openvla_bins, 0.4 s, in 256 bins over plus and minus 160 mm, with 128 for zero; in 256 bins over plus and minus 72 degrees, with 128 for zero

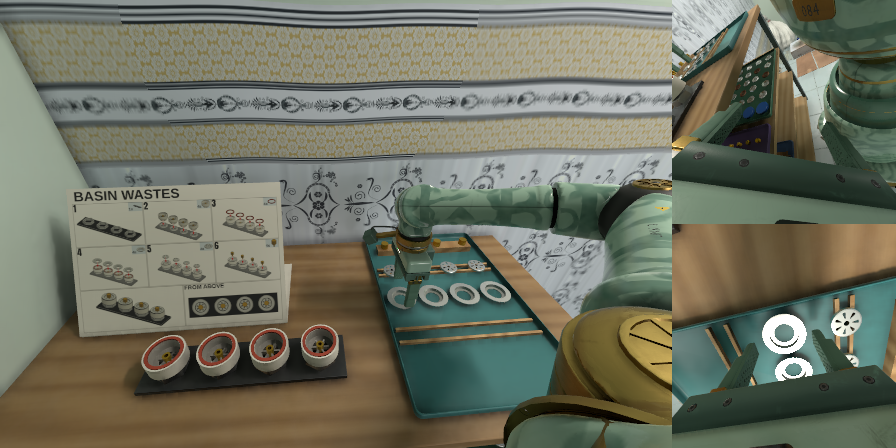R 153 143 621, 0 84 54, -8 -54 84, 75. L -142 434 292, 84 21 50, -6 95 -31, 110. Base. Head -43 33. Camera 505, 0 -84 -54

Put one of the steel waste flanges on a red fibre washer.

127 140 136 128 128 128 173 128 128 128 128 128 128 255 128 128 128 128 128
